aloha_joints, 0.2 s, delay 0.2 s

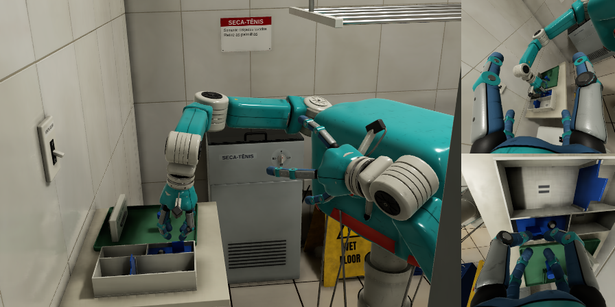R joints 96 38 -79 76 -89 92 -51, 553 -151 88, 9 -14 -99, 29 -94 16, 30, tips 0 -22 123, 21 0 123, 0 22 123, -21 0 123. L joints 52 42 3 107 -62 77 -113, 421 157 334, -1 -99 -14, -100 0 3, 126, tips 0 73 123, 73 0 123, 0 -73 123, -73 0 123. Torso joints 398. Base. Camera 922 776 638, -46 -82 -34, -87 50 -2
[0.902, 0.735, 0.054, 1.862, -1.074, 1.348, -1.972, 1.00, 0.000, 0.073, 0.123, 0.073, 0.000, 0.123, 0.000, -0.073, 0.123, -0.073, 0.000, 0.123, 1.673, 0.670, -1.383, 1.330, -1.553, 1.607, -0.883, 0.24, 0.000, -0.022, 0.123, 0.021, 0.000, 0.123, 0.000, 0.022, 0.123, -0.021, 0.000, 0.123, 0.398, 0.000, 0.000, 0.000]

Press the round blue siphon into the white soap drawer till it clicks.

[0.902, 0.735, 0.054, 1.862, -1.073, 1.348, -1.972, 1.00, 0.000, 0.073, 0.123, 0.073, 0.000, 0.123, 0.000, -0.073, 0.123, -0.073, 0.000, 0.123, 1.621, 0.915, -1.329, 1.448, -1.468, 1.627, -0.855, 0.36, 0.000, -0.030, 0.123, 0.029, 0.000, 0.123, 0.000, 0.030, 0.123, -0.029, 0.000, 0.122, 0.398, 0.000, 0.000, 0.000]
